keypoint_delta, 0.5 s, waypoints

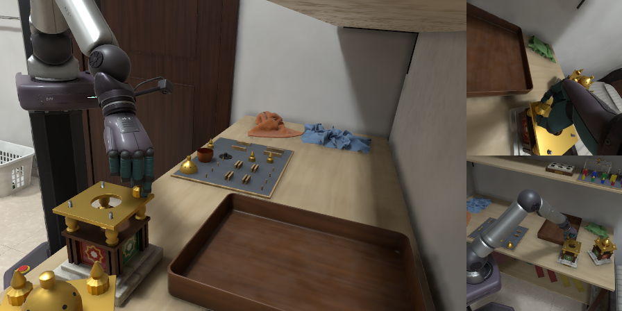R -154 298 562, 0 100 -1, 53 -1 -85, 16, tips 13 26 124, 18 68 125, 7 45 70, -10 42 62, -21 41 55. Camera 472, 3 37 93, 100 -8 0

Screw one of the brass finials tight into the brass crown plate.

R500500500509500486492500513t495517499i507483497m500500499r500500500l500500500
